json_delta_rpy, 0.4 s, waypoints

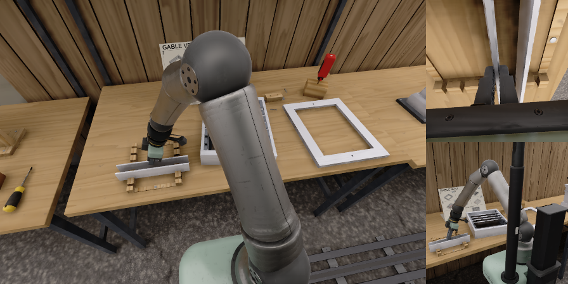R 457 304 62, 0 38 -93, -100 0 0, 6. Base. Camera 7 137 696, 62 -10 -78, -17 -99 0

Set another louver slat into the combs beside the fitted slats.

{"arm": {"position": {"x": 0.0, "y": 0.0, "z": 8.0}, "rotation": {"roll": 0.0, "pitch": 0.0, "yaw": 0.2}, "grip": 0.00}, "base": {"forward": 0.0, "left": -0.2, "turn_left": 0.0}}
